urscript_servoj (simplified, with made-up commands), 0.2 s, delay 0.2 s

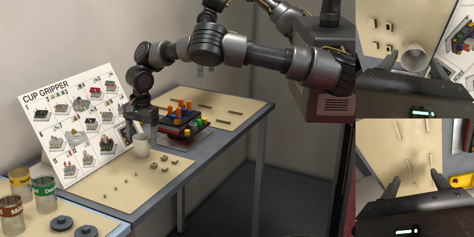R joints 129 39 -119 124 -71 22 20, 442 -277 171, 0 0 -100, 49 87 0, 80. L joints 106 4 -129 61 -63 32 31, 650 145 61, -1 0 -100, 88 -48 0, 84. Torso joints 665. Base. Camera 455 1579 728, 5 -92 -38, -100 -5 0
right: servoj([2.2449, 0.6892, -2.0759, 2.1676, -1.2457, 0.3892, 0.3509])
right: rq_move(69)
left: servoj([1.8433, 0.0654, -2.2527, 1.0608, -1.1013, 0.5563, 0.5382])
left: rq_move(61)
set_torso([0.665])
set_base([0.000, 0.000, 0.0000])

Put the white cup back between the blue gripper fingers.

left: servoj([1.8420, 0.0632, -2.2546, 1.0559, -1.1013, 0.5590, 0.5360])
left: rq_move(112)
set_base([0.000, 0.000, -0.0001])
